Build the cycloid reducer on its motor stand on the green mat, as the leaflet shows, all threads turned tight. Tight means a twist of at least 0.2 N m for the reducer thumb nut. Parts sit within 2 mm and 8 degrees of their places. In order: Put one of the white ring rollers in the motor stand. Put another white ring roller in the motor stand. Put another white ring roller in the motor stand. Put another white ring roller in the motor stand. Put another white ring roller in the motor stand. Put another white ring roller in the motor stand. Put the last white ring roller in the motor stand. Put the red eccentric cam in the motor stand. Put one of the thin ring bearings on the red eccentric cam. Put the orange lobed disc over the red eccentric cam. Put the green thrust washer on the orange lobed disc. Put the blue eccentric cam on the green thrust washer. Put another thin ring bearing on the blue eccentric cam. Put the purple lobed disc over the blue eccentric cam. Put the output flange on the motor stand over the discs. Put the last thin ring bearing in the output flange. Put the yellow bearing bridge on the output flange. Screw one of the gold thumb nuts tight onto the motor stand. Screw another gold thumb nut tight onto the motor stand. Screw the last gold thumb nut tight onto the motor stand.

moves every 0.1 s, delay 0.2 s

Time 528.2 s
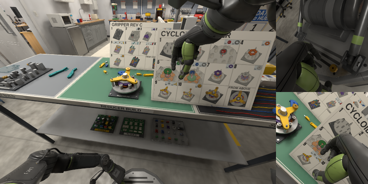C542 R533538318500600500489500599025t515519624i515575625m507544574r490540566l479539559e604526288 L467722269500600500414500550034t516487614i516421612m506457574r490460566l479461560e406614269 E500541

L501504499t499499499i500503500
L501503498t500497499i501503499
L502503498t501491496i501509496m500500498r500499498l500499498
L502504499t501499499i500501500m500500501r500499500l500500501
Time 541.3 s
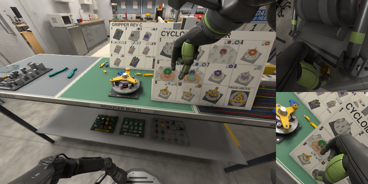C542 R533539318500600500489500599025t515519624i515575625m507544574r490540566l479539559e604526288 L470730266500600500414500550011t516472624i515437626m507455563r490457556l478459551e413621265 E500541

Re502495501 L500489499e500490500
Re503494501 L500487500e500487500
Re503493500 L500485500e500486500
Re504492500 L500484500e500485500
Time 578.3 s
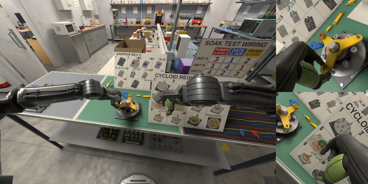C542 R533587318500600500489500599025t515519624i515575625m507544574r490540566l479539559e612550288 L469609340500600500461500408009t519470624i515437625m506455563r490457556l478459551e389552288 E500541

Lt493461480
hold
hold
L500499499500507500500
L500499500500512500500t492461480i508541476
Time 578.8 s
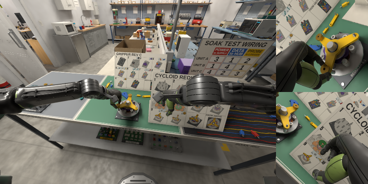C542 R533587318500600500489500599025t515519624i515575625m507544574r490540566l479539559e613550288 L469609340500600500454500411009t519470624i515437625m506455563r490457555l478459551e389552287 E500541

L500499500500509500500
hold
L503500494499502500500t513476488i507535480
Lt510491497i506531481
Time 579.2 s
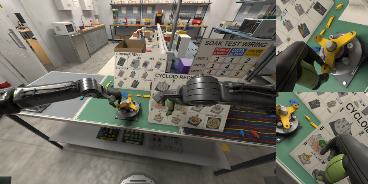C542 R533587318500600500489500599025t515519624i515575625m507544574r490540566l479539559e613550288 L468609342500600501445501416000t506456619i516441624m506455563r490457556l478459551e388552286 E500541

Lt510491497i506529482
Lt509490496i506530482
Lt510489494i507533480
Lt510489494
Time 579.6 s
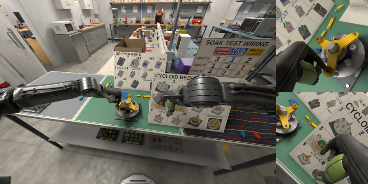C542 R533587316500600500489500599025t515519624i515575625m507544574r490540566l479539559e612550286 L469609341500600501444501417000t509443613i517447623m506454562r490457555l478459551e387552284 E500541

Lt509494498i506528484m500501501r500500501
Lt505514505i502507496m500502506r500503503l501501504
Lt502535509i499483502m500504507r500504506l501502507
Lt502540508i500476503m500501507r500502509
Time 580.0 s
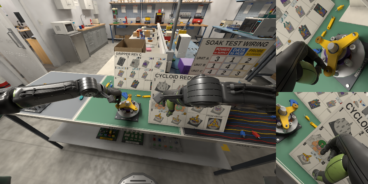C542 R533587316500600500489500599025t515519624i515575625m507544574r490540566l479539559e612550286 L469608341500600501444501417000t508443614i517446624m507454562r490457556l478459551e387552284 E500541

Lt502536507i499476502m500500503
Lt505535506i499486501m500499505l500500502
Lt505516502i499497499r500500502l500500502
Lt503502501i499502499
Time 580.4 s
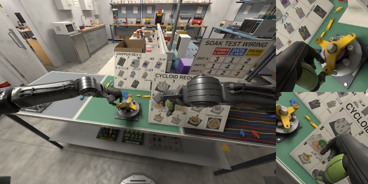C542 R533587317500600500489500599025t515519624i515575625m507544574r490540566l479539559e613550288 L469608340500600501444500417019t510474622i516424627m507456570r490460564l479461558e387552286 E500541

Lt502496500
Lt501495501i500502499
hold
hold
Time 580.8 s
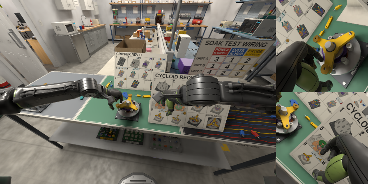C542 R533588317500600500489500599025t515519624i515575625m507544574r490540566l479539559e613550288 L469609340500600500444500417033t514487624i515422626m507456574r490460566l479461560e388552285 E500541

hold
hold
L501497498
L501495497
L501495498
